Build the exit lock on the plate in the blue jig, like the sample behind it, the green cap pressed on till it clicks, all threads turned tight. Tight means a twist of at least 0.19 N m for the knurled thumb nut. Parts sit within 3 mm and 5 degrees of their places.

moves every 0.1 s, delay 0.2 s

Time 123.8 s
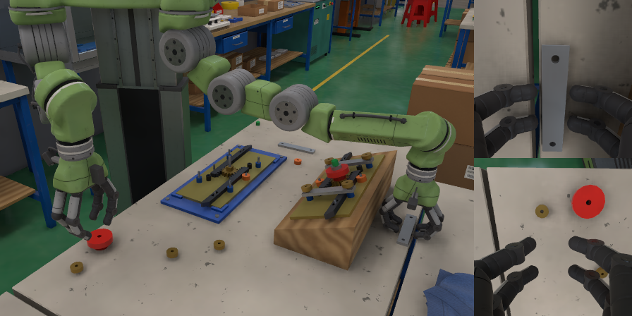C527 R430620416500600500547500588035t519474646i518525646m482525646r482474646e397580482 L601651451500600500413500550030t518523631i518477631m482477631r482523630e534587490

Li500504501m500504501r500496501
Lt500498500i500499500m500504500r500496500
Lt500497500i500499500m500499500r500501500
L498500502t500496500m500499500r500501500
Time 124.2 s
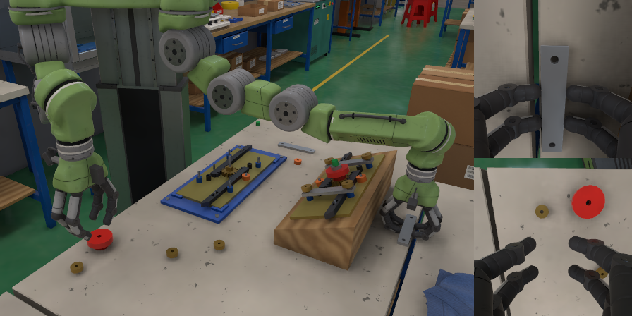C527 R430620416500600500547500588035t519474646i518525646m482525646r482474646e397580482 L601651451500600500413500549023t518520631i518480631m482481631r482519631e534587490

Lt500500499i500504498m500504498r500496498
Lt500498498i500509496m500509496r500491496
Lt500496497i500514494m500514494r500488495
L499497502t500495497
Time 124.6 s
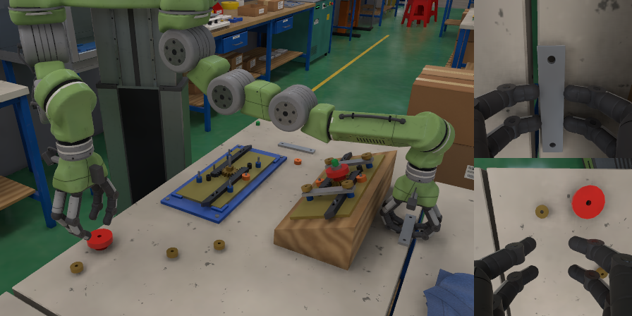C527 R430620416500600500547500588035t519474646i518525646m482525646r482474646e397580482 L600651451500600500413500550022t518518630i518480630m482481630r482519630e534587490

L498487502i500512495m500511495
L497477502
R498499502 L498481502r500489495
L498492502i500509496
